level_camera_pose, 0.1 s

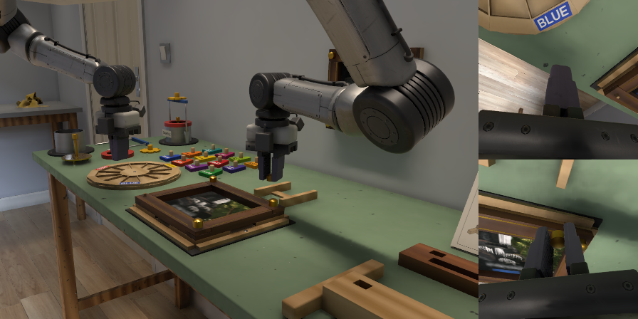R 66 239 867, -1 100 -1, 89 0 -46, 17. L -286 225 996, 0 100 0, 88 0 -48, 0. Base. Camera 325, 0 23 97, 100 0 0
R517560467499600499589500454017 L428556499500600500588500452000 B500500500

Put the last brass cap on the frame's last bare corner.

R503560467499600499589500454008
